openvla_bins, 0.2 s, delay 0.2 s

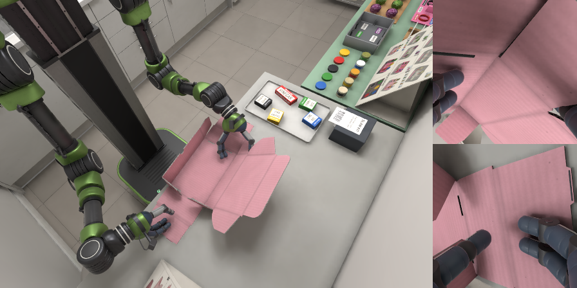R -164 249 815, 56 5 82, -44 86 25, 26, tips 0 -22 146, 12 21 147, -12 21 147. L 76 38 903, 9 98 20, 94 -1 -35, 85, tips 0 51 146, 12 -47 147, -12 -55 147. Base. Camera 844, -9 -49 -87

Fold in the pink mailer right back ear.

128 128 128 128 128 128 83 128 128 128 128 128 128 128 127 128 134 121 122 136 114 131 255 128 141 128 128 119 123 128 119 128 128 128 128
